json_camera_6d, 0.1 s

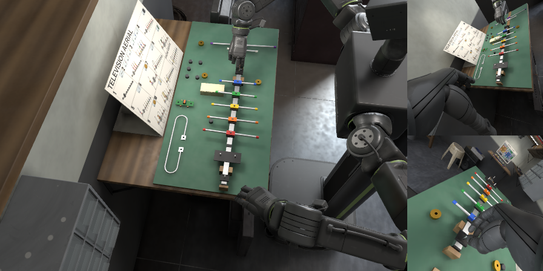R 141 -278 1349, 1 50 86, -16 86 -49, 3, tips 14 34 102, 19 50 104, 5 50 104, -9 34 54, -18 33 49. L 137 177 840, 3 50 87, 58 70 -42, 81, tips 13 10 103, 18 -89 104, 3 -90 105, -11 -90 102, -24 -88 86. Base. Camera 1122, -2 -50 -87
{"right": {"position": [0.141, -0.278, 1.349], "rotation": [0.987, 0.129, -0.091, -0.157, 0.855, -0.494], "gripper": 0.003, "thumb": [0.014, 0.034, 0.102], "index": [0.019, 0.050, 0.104], "middle": [0.005, 0.050, 0.104], "ring": [-0.009, 0.034, 0.054], "little": [-0.018, 0.033, 0.049]}, "left": {"position": [0.137, 0.177, 0.840], "rotation": [0.817, -0.510, 0.269, 0.576, 0.701, -0.421], "gripper": 0.081, "thumb": [0.013, 0.010, 0.103], "index": [0.018, -0.089, 0.104], "middle": [0.003, -0.090, 0.105], "ring": [-0.011, -0.090, 0.102], "little": [-0.024, -0.088, 0.086]}, "base": [0.000, 0.000, 0.000]}

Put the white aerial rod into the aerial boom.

{"right": {"position": [0.152, -0.333, 1.382], "rotation": [0.988, 0.126, -0.095, -0.156, 0.858, -0.490], "gripper": 0.016, "thumb": [0.013, 0.024, 0.105], "index": [0.020, 0.054, 0.106], "middle": [0.005, 0.054, 0.106], "ring": [-0.009, 0.034, 0.056], "little": [-0.018, 0.032, 0.051]}, "left": {"position": [0.137, 0.176, 0.841], "rotation": [0.817, -0.509, 0.270, 0.576, 0.700, -0.422], "gripper": 0.081, "thumb": [0.013, 0.010, 0.103], "index": [0.018, -0.089, 0.104], "middle": [0.003, -0.090, 0.105], "ring": [-0.011, -0.090, 0.102], "little": [-0.024, -0.088, 0.086]}, "base": [0.000, 0.000, 0.000]}
